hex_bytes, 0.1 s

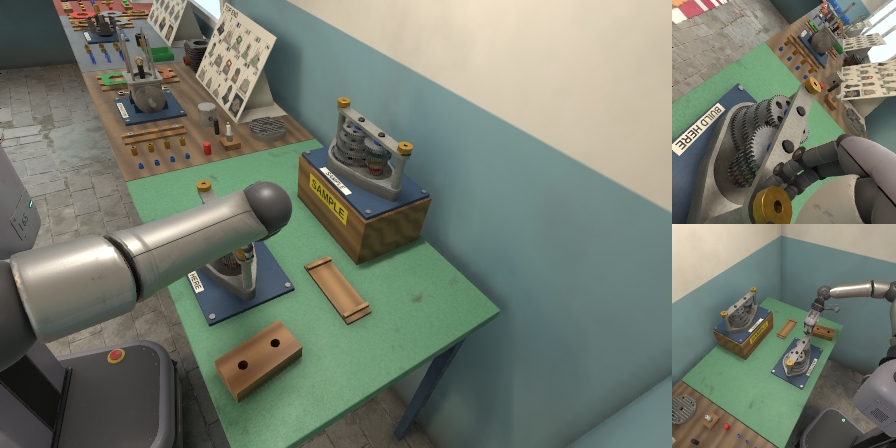R -113 498 466, -1 100 1, -41 -1 91, 21, tips 9 22 104, 21 54 105, 4 56 105, -8 37 46. Base. Camera 636, 7 67 74, 99 -10 0

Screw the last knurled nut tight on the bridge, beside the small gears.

8008008007FF7FF8D7EE880D7FE7F57F67F07F2800800800800800800800800800
